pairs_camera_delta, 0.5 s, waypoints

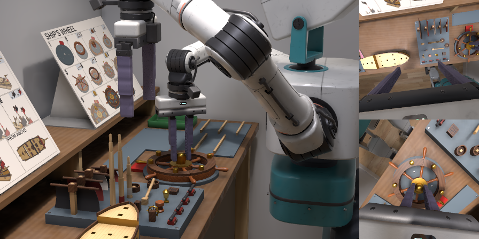R 3 97 1623, 1 96 27, -96 8 -26, 28. L -82 -35 1199, 1 96 28, 26 -27 93, 128. Base. Camera 584, -1 -96 -27

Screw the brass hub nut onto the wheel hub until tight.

R: position x=+0 y=+0 z=+0 rotation rx=+0.2 ry=+22.9 rz=+6.5 grip=+15 | L: position x=+0 y=+0 z=+0 | base forward=+0 left=+0 turn_left=+0.0
